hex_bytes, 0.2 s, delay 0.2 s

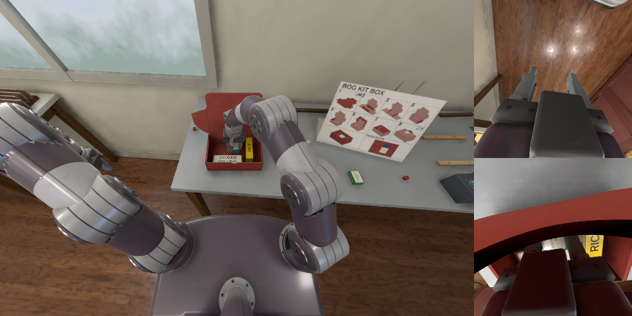R -11 662 502, 0 99 17, 100 0 0, 49. L -523 588 294, 0 100 0, 7 0 -100, 63. Base. Head 0 57. Camera 718, 0 84 54, 100 0 0

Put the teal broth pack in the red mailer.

7F77FF85A8008008007F280080080080080080055B800800800800800
